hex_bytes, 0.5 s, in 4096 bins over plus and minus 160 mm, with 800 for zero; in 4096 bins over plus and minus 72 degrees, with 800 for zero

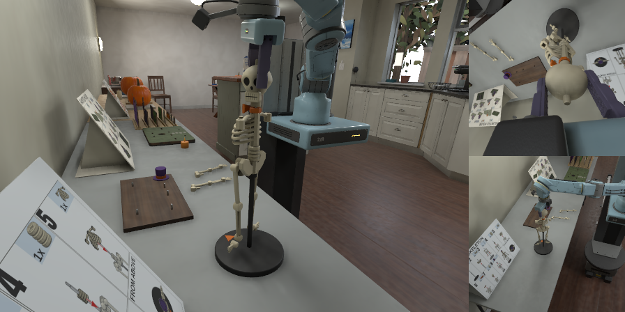R 34 8 491, -3 99 13, 18 13 -97, 50. Camera 363, 1 31 95, 100 -2 0

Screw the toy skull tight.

80080080080080080021C
